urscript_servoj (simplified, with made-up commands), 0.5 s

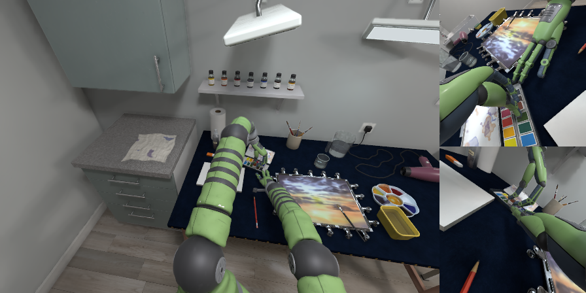R joints -55 101 -13 38 -16 11 21, 568 487 -16, 11 13 -98, 64 75 17, 31, tips 63 122 85, 27 162 112, 4 173 119. L joints 36 59 -14 51 30 65 -113, 633 649 41, -7 10 -99, -56 82 12, 15, tips 16 -25 146, 23 -55 144, 6 -57 143. Torso joints 508. Camera 19 77 852, 41 65 -64, 85 -53 0
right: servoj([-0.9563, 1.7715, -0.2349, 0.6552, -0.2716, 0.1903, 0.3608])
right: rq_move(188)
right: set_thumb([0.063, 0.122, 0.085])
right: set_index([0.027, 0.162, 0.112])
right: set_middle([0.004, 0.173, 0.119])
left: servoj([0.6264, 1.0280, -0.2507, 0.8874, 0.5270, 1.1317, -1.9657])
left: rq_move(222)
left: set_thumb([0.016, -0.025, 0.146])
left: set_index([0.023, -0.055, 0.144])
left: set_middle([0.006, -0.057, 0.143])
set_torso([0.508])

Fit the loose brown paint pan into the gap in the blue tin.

right: servoj([-0.9522, 1.7874, -0.2358, 0.6391, -0.2716, 0.1896, 0.3609])
right: set_index([0.027, 0.163, 0.112])
right: set_middle([0.004, 0.173, 0.120])
left: servoj([0.6277, 1.0343, -0.2493, 0.8838, 0.5273, 1.1293, -1.9667])
left: rq_move(253)
left: set_thumb([0.017, -0.036, 0.146])
left: set_index([0.023, -0.050, 0.142])
left: set_middle([0.006, -0.054, 0.143])
